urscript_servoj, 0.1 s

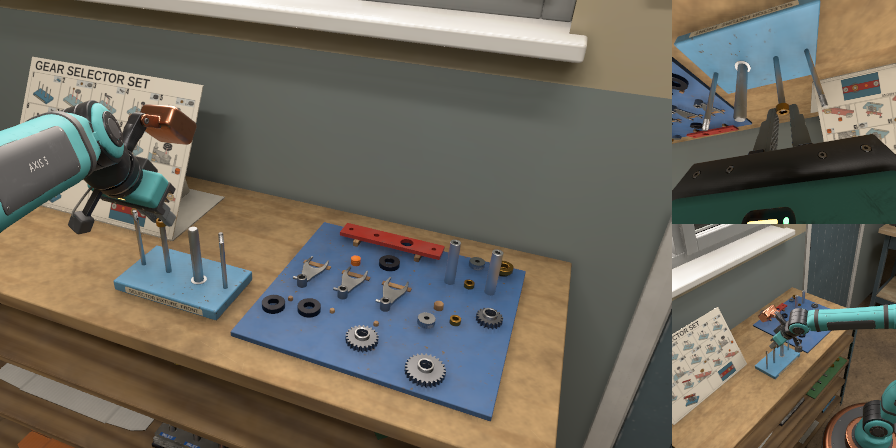R joints -7 -19 122 -19 46 34, 577 14 132, 55 -17 -82, 29 96 0, 17. Base. Camera -205 -327 619, 85 6 -52, 9 -100 3
servoj([-0.1289, -0.3279, 2.1293, -0.3346, 0.8012, 0.5854])
rq_move(216)
set_base([0.000, 0.000, 0.0000])

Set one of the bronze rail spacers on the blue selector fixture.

servoj([-0.1281, -0.3260, 2.1411, -0.3384, 0.7879, 0.5907])
rq_move(233)
